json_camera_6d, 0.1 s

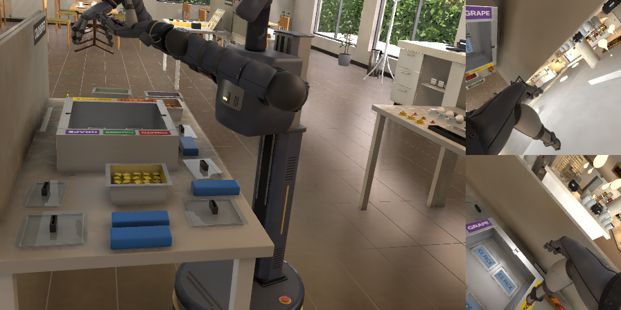R -477 -391 1623, -9 94 34, -84 11 -53, 96, tips 15 -12 123, 21 106 124, 4 106 125, -13 107 122, -28 104 102. L -321 -406 1247, -51 -86 0, 75 -44 -50, 96, tips 15 12 123, 21 -106 124, 4 -106 125, -13 -107 122, -28 -104 102. Base. Camera 576, 9 -94 -34
{"right": {"position": [-0.477, -0.391, 1.623], "rotation": [0.536, 0.336, -0.775, -0.839, 0.111, -0.532], "gripper": 0.096, "thumb": [0.015, -0.012, 0.123], "index": [0.021, 0.106, 0.124], "middle": [0.004, 0.106, 0.125], "ring": [-0.013, 0.107, 0.122], "little": [-0.028, 0.104, 0.102]}, "left": {"position": [-0.321, -0.406, 1.247], "rotation": [-0.427, 0.256, -0.867, 0.746, -0.442, -0.498], "gripper": 0.096, "thumb": [0.015, 0.012, 0.123], "index": [0.021, -0.106, 0.124], "middle": [0.004, -0.106, 0.125], "ring": [-0.013, -0.107, 0.122], "little": [-0.028, -0.104, 0.102]}, "base": [0.000, 0.000, 0.000]}

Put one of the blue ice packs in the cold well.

{"right": {"position": [-0.477, -0.391, 1.624], "rotation": [0.536, 0.336, -0.774, -0.839, 0.111, -0.533], "gripper": 0.096, "thumb": [0.015, -0.012, 0.123], "index": [0.021, 0.106, 0.124], "middle": [0.004, 0.106, 0.125], "ring": [-0.013, 0.107, 0.122], "little": [-0.028, 0.104, 0.102]}, "left": {"position": [-0.327, -0.363, 1.198], "rotation": [-0.315, 0.652, -0.690, 0.653, -0.379, -0.656], "gripper": 0.096, "thumb": [0.015, 0.012, 0.123], "index": [0.021, -0.106, 0.124], "middle": [0.004, -0.106, 0.125], "ring": [-0.013, -0.107, 0.122], "little": [-0.028, -0.104, 0.102]}, "base": [0.000, 0.000, 0.000]}
